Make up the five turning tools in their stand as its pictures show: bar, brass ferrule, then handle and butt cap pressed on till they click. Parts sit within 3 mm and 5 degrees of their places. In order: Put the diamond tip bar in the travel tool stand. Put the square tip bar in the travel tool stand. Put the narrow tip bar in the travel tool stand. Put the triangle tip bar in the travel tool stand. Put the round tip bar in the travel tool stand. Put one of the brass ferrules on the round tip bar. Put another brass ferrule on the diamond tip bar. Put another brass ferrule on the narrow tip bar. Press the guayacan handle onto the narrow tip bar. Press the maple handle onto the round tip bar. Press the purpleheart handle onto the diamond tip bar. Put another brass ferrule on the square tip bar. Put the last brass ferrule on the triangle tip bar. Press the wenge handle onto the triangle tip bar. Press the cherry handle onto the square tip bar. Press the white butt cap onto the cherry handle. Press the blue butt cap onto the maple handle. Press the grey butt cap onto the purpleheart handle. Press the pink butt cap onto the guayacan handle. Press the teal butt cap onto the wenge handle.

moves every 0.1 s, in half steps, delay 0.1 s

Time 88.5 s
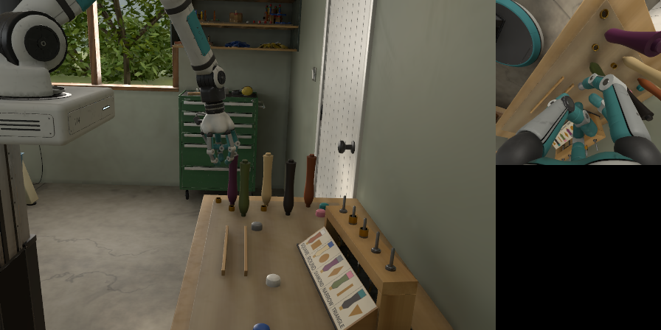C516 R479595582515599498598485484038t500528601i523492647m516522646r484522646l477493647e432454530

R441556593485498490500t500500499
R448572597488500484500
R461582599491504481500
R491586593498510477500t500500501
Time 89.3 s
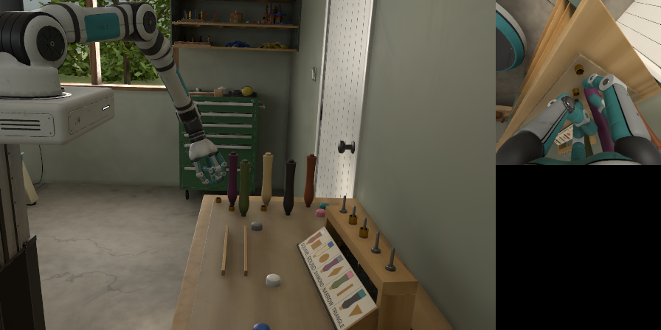C516 R476626615538591486587459473039t500528601i523492647m516522646r484522646l477493647e424498555

R517526498503506494500
R506510497503502497500
hold
Rt500500502
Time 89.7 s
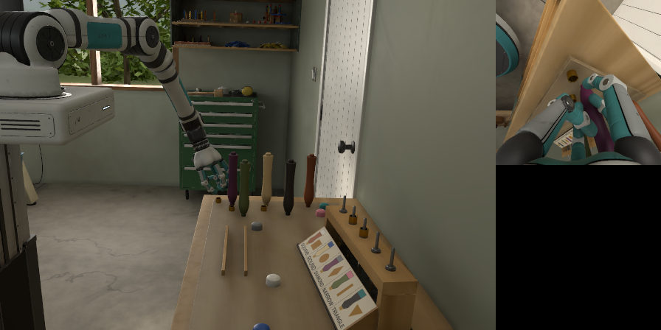C516 R478630615540591486586458470039t500528600i523492647m516522646r484522646l477493647e424503555

Rt500500501
hold
Rt500500499
hold
R500506497
R500518497
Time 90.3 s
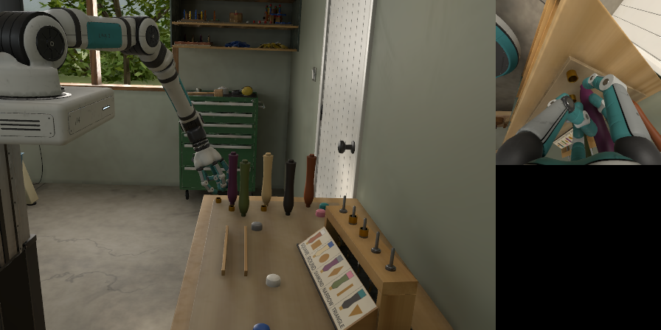C516 R478630615540591486586458470039t500528600i523492647m516522646r484522646l477493647e425503555

R500526497t500500501
R500526497
R499526496t500500499
R499520499t500500499
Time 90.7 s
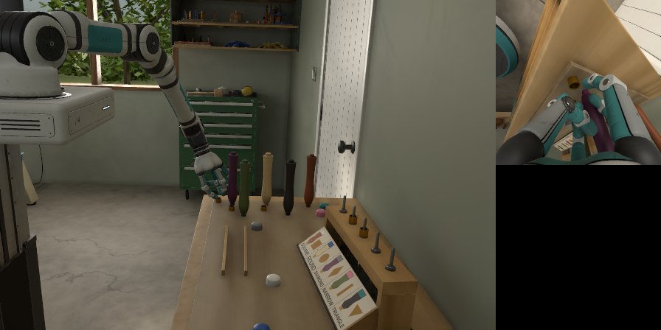C516 R478636615540591486586458471039t500528601i523492647m516522646r484522646l477493647e425509555

R499512499
R499504499
hold
R497498497t500500501
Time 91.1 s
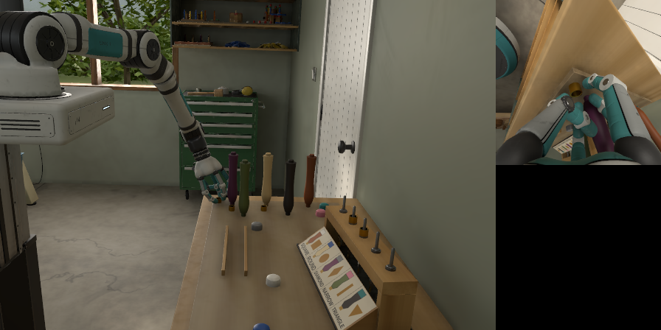C516 R478639615540591486586458471039t500529600i523492647m516522646r484522646l477493647e425511555

hold
Rt500499500
Rt500500499i497501500l503501500
hold
Ri497501500l503501500
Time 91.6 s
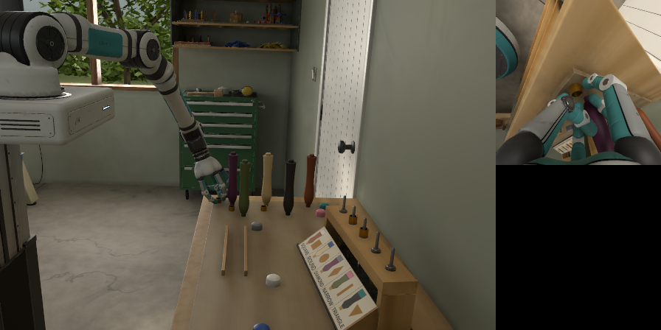C516 R478639615540591486586458471038t500528600i522493647m516522646r484522646l478493647e425511555

Ri497501500l503501500
Rt500500502i497501500l503501500
Rt500500501i497501500l503501500
Ri497501500l503501500
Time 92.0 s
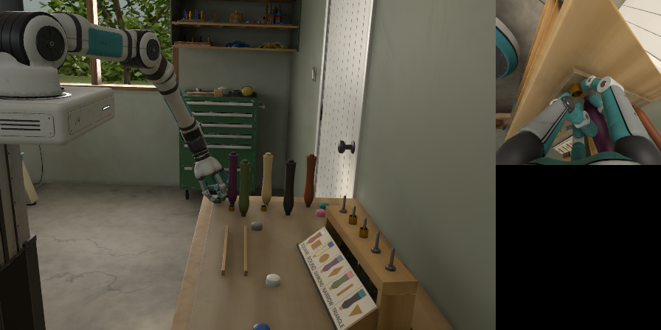C516 R478639615540591486586458471038t500528601i519494647m516522646r484522646l481494647e425511555

Rt500500499i497501500l504501500
Ri496501499
Ri497501500l504500499
Rl505500498
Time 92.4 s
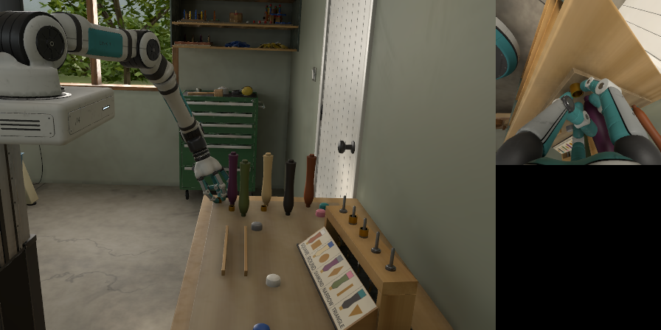C516 R478639615540591486586458471039t500528600i518495648m516522646r484522646l483495648e425511555

Rt500500502i496501500l506499498
Rt500500501i494501498l507499497
Rt500500499i492501496l507500497
R497488497i492500496l508500496
